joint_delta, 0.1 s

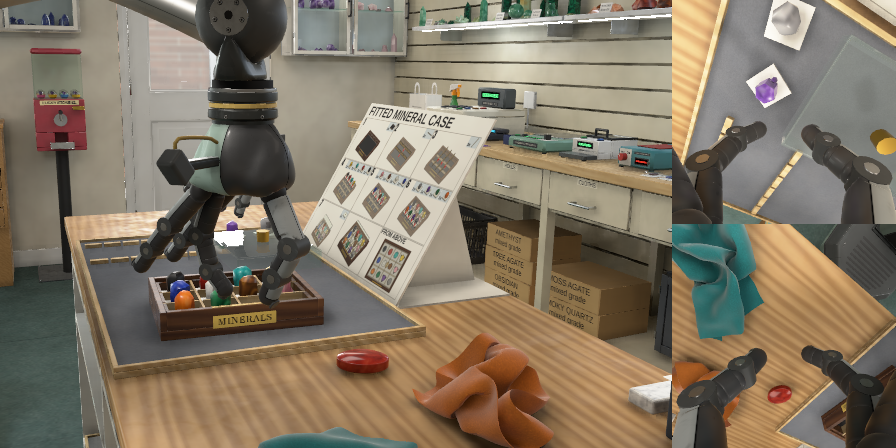R joints 127 67 -126 128 -80 10 19, 406 -339 146, 0 0 -100, -63 77 0, 31, tips 0 -25 145, 23 103 129, 0 24 146, -23 103 129. L joints 112 41 -131 88 -69 15 -113, 568 352 84, -4 8 -100, 39 -92 -9, 32, tips 0 25 145, 23 -103 129, 0 -24 147, -23 -103 129. Torso joints 780. Base. Camera 230 -982 345, 37 90 -21, 93 -38 1

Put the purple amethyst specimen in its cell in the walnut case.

R501500500500499500500501t500499500i500500500m500501501r500500500 L490520506466493491376500t500500500i500500500m500499500r500500500 B500500500
